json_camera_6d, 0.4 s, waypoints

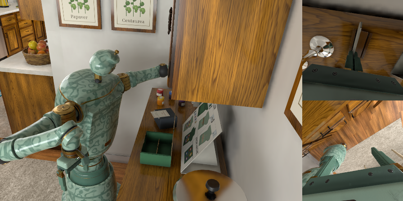R -294 299 972, -4 88 47, -47 39 -79, 110. L 339 21 1701, -3 88 47, -24 45 -86, 2. Base. Camera 859, 4 -88 -47
{"right": {"position": [-0.294, 0.299, 0.972], "rotation": [0.882, 0.254, -0.397, -0.469, 0.395, -0.790], "gripper": 0.110}, "left": {"position": [0.339, 0.021, 1.701], "rotation": [0.970, 0.142, -0.199, -0.243, 0.448, -0.861], "gripper": 0.002}, "base": [0.000, 0.000, 0.000]}

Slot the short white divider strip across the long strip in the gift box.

{"right": {"position": [-0.295, 0.299, 0.972], "rotation": [0.882, 0.252, -0.398, -0.469, 0.394, -0.790], "gripper": 0.110}, "left": {"position": [0.294, -0.019, 1.645], "rotation": [0.971, 0.143, -0.190, -0.234, 0.451, -0.861], "gripper": 0.000}, "base": [0.000, 0.000, 0.000]}
